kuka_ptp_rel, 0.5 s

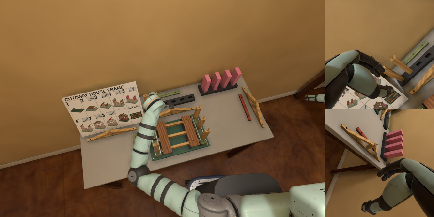R joints 34 57 -6 52 116 -87 -75, 539 -514 195, 36 -14 -92, 35 94 -1, 61, tips 13 3 104, 18 76 105, 3 76 105. L joints 35 60 -11 97 78 -98 60, 540 401 304, 0 0 -100, -99 -16 0, 32, tips 13 -17 105, 18 -62 105, 3 -62 105. Torso joints 324. Base. Camera 104 375 1175, 42 -2 -91, -7 -100 -2

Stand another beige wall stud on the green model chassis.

R: PTP_REL {A1 -0.27, A2 0.21, A3 0.11, A4 0.53, A5 0.13, A6 0.00, A7 0.27}
L: PTP_REL {A1 17.61, A2 -13.39, A3 -7.76, A4 -33.75, A5 -12.06, A6 13.96, A7 -17.06}
